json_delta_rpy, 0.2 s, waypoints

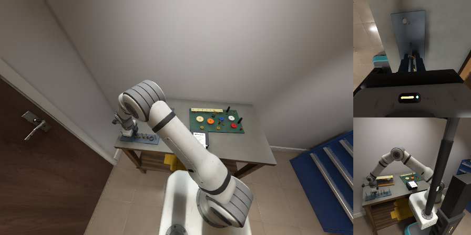R 376 508 25, 0 0 -100, 100 2 0, 18. Base. Head 8 51. Camera -1 160 746, 63 8 -77, 13 -99 0

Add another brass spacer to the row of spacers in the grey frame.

{"arm": {"position": {"x": -0.3, "y": -0.4, "z": -0.1}, "grip": 0.48}, "head": {"pan": -0.1, "tilt": 0.0}}
